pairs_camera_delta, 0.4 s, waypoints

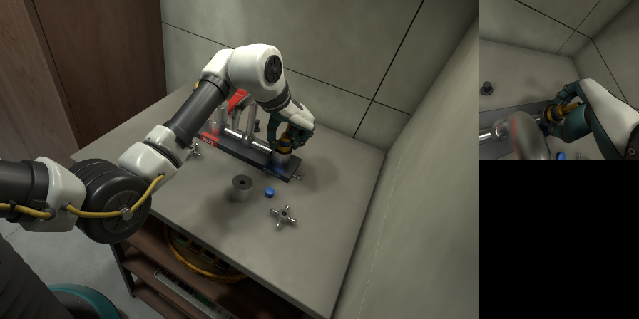R 101 -38 660, -11 71 69, 95 -13 29, 35, tips 14 22 124, 24 72 125, 6 72 125, -10 41 57, -22 40 52. Base. Camera 500, 11 -71 -70

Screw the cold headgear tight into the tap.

position x=+1 y=-1 z=-1 rotation rx=+5.7 ry=-33.2 rz=-32.4 grip=+1 thumb thumb_x=+1 thumb_y=+0 thumb_z=+0 index index_x=-1 index_y=+0 index_z=+0 middle middle_x=+0 middle_y=+1 middle_z=+0 ring ring_x=+0 ring_y=-1 ring_z=+6 little little_x=+1 little_y=-1 little_z=+7 | base forward=+0 left=+0 turn_left=+0.0
